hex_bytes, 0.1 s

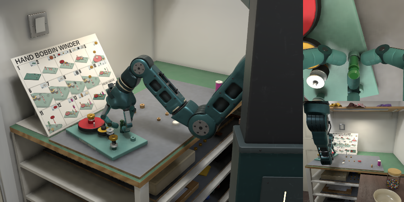R -114 625 1184, -2 100 5, 100 3 -7, 23, tips 0 -20 136, 17 10 136, -17 10 136. Base. Camera 664, -1 40 91, 100 2 0

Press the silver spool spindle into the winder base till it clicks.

8017FE7F2800800800D72800800800800800800800800800800800800
